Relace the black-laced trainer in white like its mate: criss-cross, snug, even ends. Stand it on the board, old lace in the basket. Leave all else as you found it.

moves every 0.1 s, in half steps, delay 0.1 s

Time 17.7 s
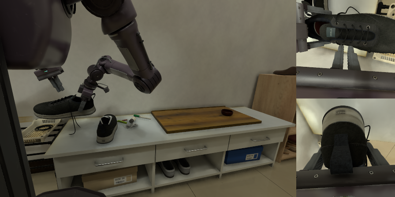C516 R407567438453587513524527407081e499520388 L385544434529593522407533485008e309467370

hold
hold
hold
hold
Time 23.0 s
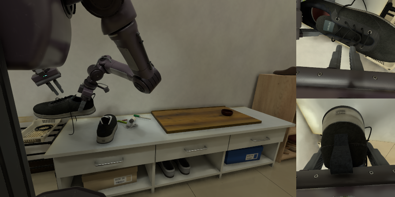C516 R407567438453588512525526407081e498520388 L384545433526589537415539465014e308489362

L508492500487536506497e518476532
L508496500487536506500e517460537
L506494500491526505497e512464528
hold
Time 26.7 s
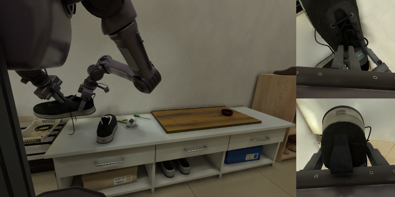C516 R407567439454588512525526407081e498520388 L391555426517577562522436574009e309471369

hold
hold
hold
hold
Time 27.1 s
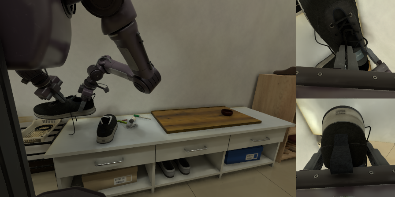C516 R407567439454588512525526407081e498520388 L391555426517577562521436574003e309471369

hold
hold
hold
hold
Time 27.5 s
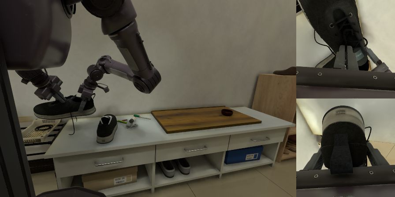C516 R407567439454588512525526407081e498520388 L391555426517577562521436574003e309471369

L496494499498496499500
L492486500494490493500
L489486505489478484500
L488492508483468478500
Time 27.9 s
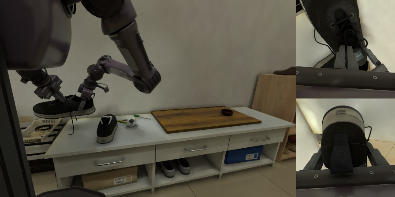C516 R406566439453587512524526407081e498520388 L390554426517578560515438577003e308471368

L488496508479462473500
L488494508479462473500
L488494508479462473500
L488494510481462472500e496502495
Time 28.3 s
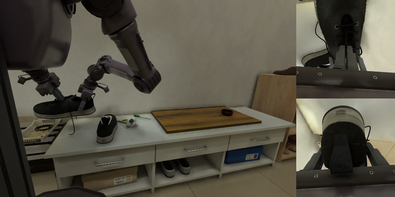C516 R407567439453587512524526407081e498520388 L388553428517583552480451585003e307474367

L488496510482462474500
L490494507480464475500
L490494507479464473500
L490492509480464475500
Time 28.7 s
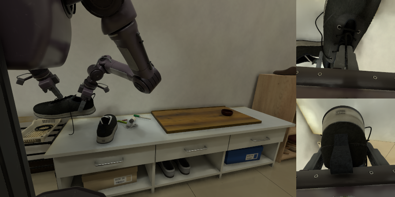C516 R407567438453588512525526407081e498520388 L385552430521587545448471580003e305475365

L486486515486472481500
L483478522492484488500
L481470527496492495500
L481466527
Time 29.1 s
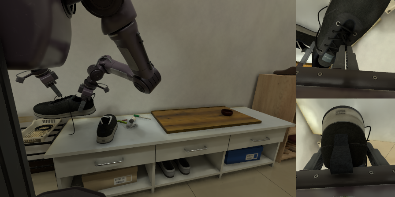C516 R407567438453588512525526407081e498520388 L382549434525588540431487571003e305474364

L488476516
hold
L500498500
hold
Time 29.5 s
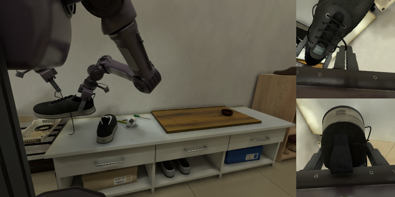C516 R407567438453588512525526407081e498520388 L380545438524588540431487571003e305473364

hold
L499498498500500500513
hold
hold
hold
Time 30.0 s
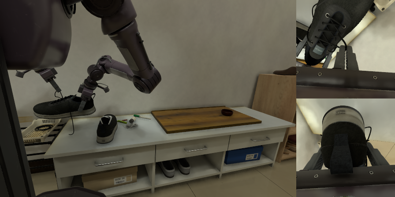C516 R407567438453588512525526407081e498520388 L379545438524588540431487571003e305473364

hold
L501500498
L501498498
L504484493497492497500
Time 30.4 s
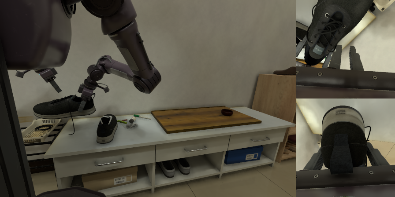C516 R407567438453588512525526407081e498520388 L379545438524588540431487571016e305473364

L509472487491480492500e504488507
L509480489484470488497e508490512
L508494491481462485500
L507502494478458483500
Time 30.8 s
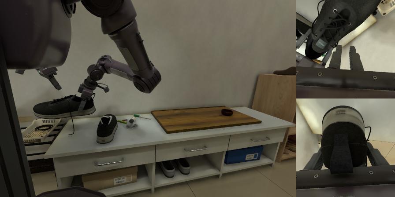C516 R407567438453588512525526407081e498520388 L381541436524590537419498558016e306471366

L507502494478456483500
L508504493478456483500
L508504493480458483497
L508504493480458483500
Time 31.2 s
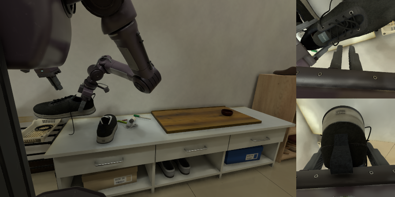C516 R407567438453588512525526407081e498520388 L383542435525592529405517527010e308474368

L508504493478456483500
L510506493478456483500e509508508
L509504495480460483500
L505500496488476489500
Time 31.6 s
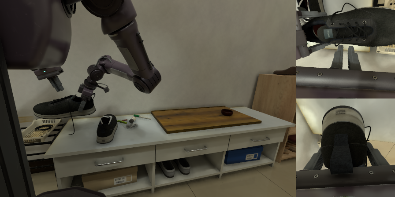C516 R407567438453588512525526407081e498520388 L385544434528593523405531491010e310476369

L501498498497492497503
L501500498500500500503
L501500498500502500503
L499498498500500500503
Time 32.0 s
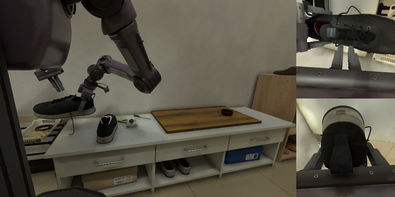C516 R407567438453588512525526407081e498520388 L385544433530593522407533484012e310477369

L499498498501500502497
hold
hold
hold
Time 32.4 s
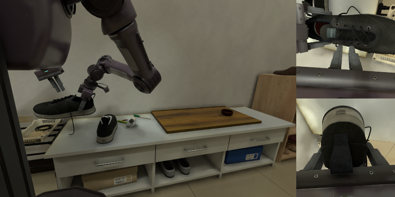C516 R407567438453588512525526407081e498520388 L385544433529593522407533484012e310477370

hold
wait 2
L505508490506478492500
L511516480513458486500
L511516474516450483500
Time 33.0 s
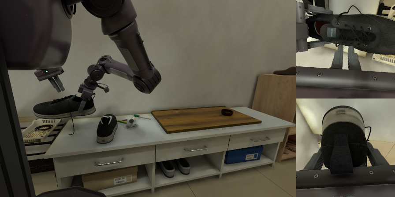C516 R407567439453587512525526407081e498520388 L386546432530591528411537474010e307480365

L510514476516450483500
L510516478514454485500
L511514480513460488500e501566460
L509514481513460486504e514602440
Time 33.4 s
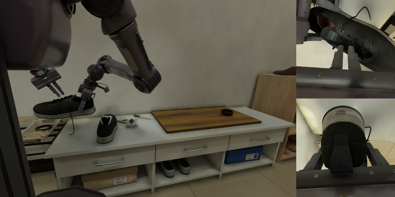C516 R407567438453588512525526407081e498520388 L388549427526584548430550450010e304491356

L506516479514454485500e518598432
L504516484511460488500e514562450
L505516494507478494500e511534474
L506516505e509520487
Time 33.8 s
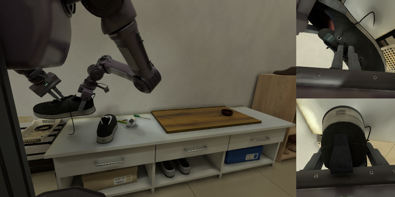C516 R407567438453588512525526407081e498520388 L389553424517577561452561437014e307506345

L503516510500498500497e507514496
L502510508e508510498
L501504504
hold
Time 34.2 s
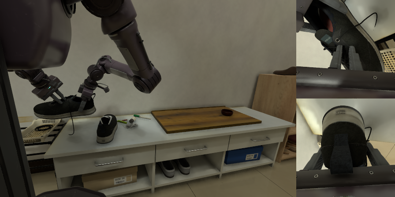C516 R407567439454588513524526407081e498520388 L390556426516577562454561436011e309509344

L502500499502502499497
hold
L500500500500500500497
hold
